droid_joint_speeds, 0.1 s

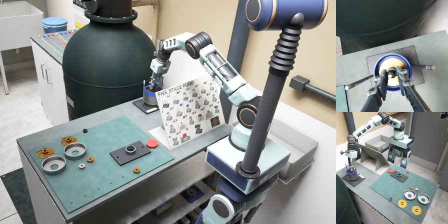R joints -7 58 -26 64 33 48 -26, 747 -70 142, 29 1 -96, 3 -100 0, 22. Torso joints 447. Base. Camera -464 913 974, 62 -57 -55, -64 -77 8

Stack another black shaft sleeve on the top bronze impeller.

[-0.02, 0.00, -0.02, 0.04, 0.03, -0.03, -0.02, 0.91, -0.011, 0.000, 0.000, 0.00]
